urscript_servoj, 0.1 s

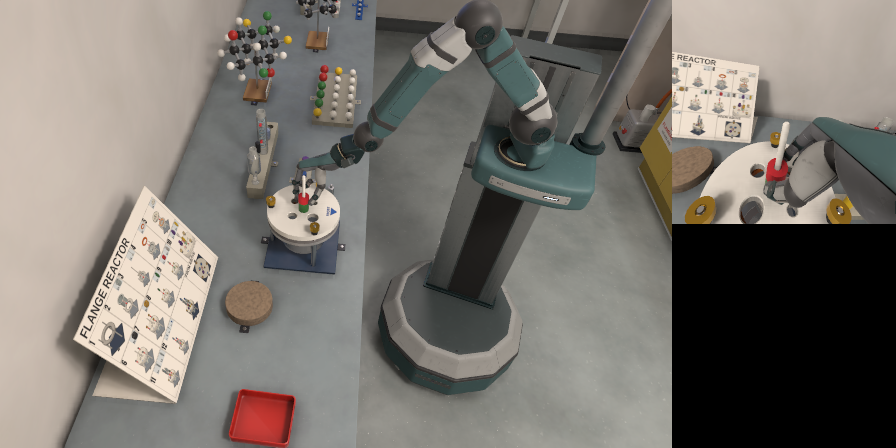R joints 62 33 118 -19 44, 368 -503 191, 51 -8 -85, -10 -99 3, 16, tips 15 22 124, 15 62 126, 7 44 74. Torso joints 700. Base. Camera 1262 -127 1173, -64 -20 -74, -35 93 5
servoj([1.0796, 0.5765, 2.0530, -0.3351, 0.7661])
rq_move(212)
set_thumb([0.015, 0.022, 0.124])
set_index([0.015, 0.062, 0.126])
set_middle([0.007, 0.044, 0.074])
set_torso([0.700])
set_base([0.000, 0.000, 0.0000])

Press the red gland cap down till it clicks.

servoj([1.0792, 0.5768, 2.0540, -0.3357, 0.7662])
rq_move(255)
set_thumb([0.015, 0.031, 0.122])
set_index([0.016, 0.055, 0.123])
set_middle([0.007, 0.044, 0.071])
set_base([0.000, 0.000, 0.0007])
